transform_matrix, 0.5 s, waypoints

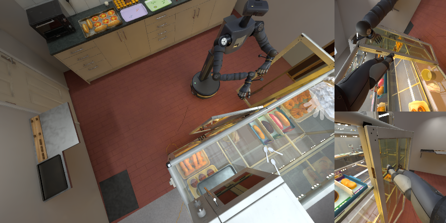R 664 -241 249, 69 -4 -72, 17 -96 22, 0, tips 64 96 80, 23 80 105, 5 84 111, -13 79 106, -31 68 92. L 515 106 213, 58 -5 -81, -19 96 -20, 0, tips 64 -96 80, 23 -81 105, 4 -84 111, -13 -79 106, -32 -69 91. Base. Camera 750 -1151 1388, -27 11 -96, 45 89 -2
right matrix: 0.702 0.174 0.690 0.664 0.280 -0.959 -0.043 -0.241 0.654 0.224 -0.722 0.249; gripper: 0.000; thumb: 0.064 0.096 0.080; index: 0.023 0.080 0.105; middle: 0.005 0.084 0.111; ring: -0.013 0.079 0.106; little: -0.031 0.068 0.092
left matrix: -0.791 -0.191 0.582 0.515 -0.272 0.961 -0.054 0.106 -0.549 -0.201 -0.812 0.213; gripper: 0.000; thumb: 0.064 -0.096 0.080; index: 0.023 -0.081 0.105; middle: 0.004 -0.084 0.111; ring: -0.013 -0.079 0.106; little: -0.032 -0.069 0.091
base: 0.000 0.000 0.000

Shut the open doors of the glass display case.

right matrix: 0.465 0.533 0.707 0.650 0.769 -0.639 -0.024 -0.278 0.439 0.554 -0.707 0.340; thumb: 0.065 0.096 0.079; middle: 0.004 0.084 0.111; ring: -0.013 0.078 0.106
left matrix: -0.525 -0.556 0.644 0.544 -0.755 0.654 -0.050 0.142 -0.394 -0.513 -0.763 0.269
